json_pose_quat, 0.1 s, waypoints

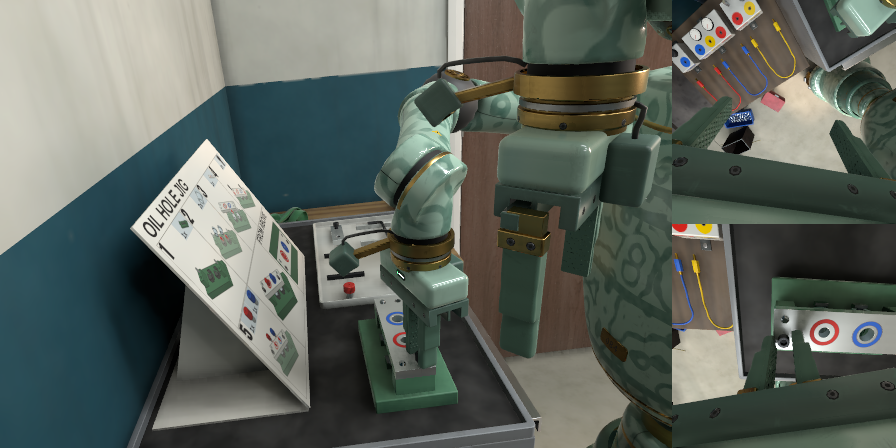R 473 106 1034, 1 0 -100, 28 -96 1, 19. L 418 272 1204, 1 0 -100, -71 -70 0, 110. Base. Camera 577 545 1388, -4 -92 -39, -99 8 -9
{"right": {"position": [0.473, 0.106, 1.034], "rotation": [0.003, 0.990, 0.144, 0.005], "gripper": 0.019}, "left": {"position": [0.418, 0.272, 1.204], "rotation": [0.000, 0.923, -0.386, 0.005], "gripper": 0.110}, "base": [0.000, 0.000, 0.000]}

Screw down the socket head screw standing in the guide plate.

{"right": {"position": [0.472, 0.106, 1.035], "rotation": [0.004, 0.990, 0.140, 0.004], "gripper": 0.008}}
